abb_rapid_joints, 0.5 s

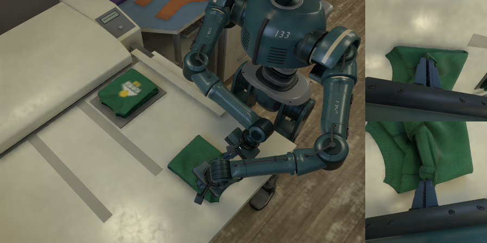R joints 80 -19 -104 71 -109 100 89, 395 104 957, 25 -37 -89, 0 -92 39, 2. L joints 77 33 -90 76 99 -66 -141, 538 111 956, -1 -38 -93, 1 -93 38, 3. Torso joints 492. Base. Camera 924 481 2040, -39 -45 -80, -71 70 -5
T_ROB_R: MoveAbsJ [80.2,-18.9,-104.2,71.1,-109.3,99.5,89.3], vmax, fine, tool0;
T_ROB_R: g_MoveTo 2.3;
T_ROB_L: MoveAbsJ [76.6,32.8,-90.3,76.0,98.5,-65.5,-140.7], vmax, fine, tool0;
T_ROB_L: g_MoveTo 3.3;
Set_torso [492.2];
Set_base [0.0,0.0,0.0];

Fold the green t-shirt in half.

T_ROB_R: MoveAbsJ [78.4,-22.4,-106.3,65.7,-109.9,99.3,87.7], vmax, fine, tool0;
T_ROB_R: g_MoveTo 1.9;
T_ROB_L: MoveAbsJ [74.2,34.1,-89.5,75.1,99.4,-63.8,-144.0], vmax, fine, tool0;
T_ROB_L: g_MoveTo 3.0;
Set_base [0.0,-0.1,0.0];
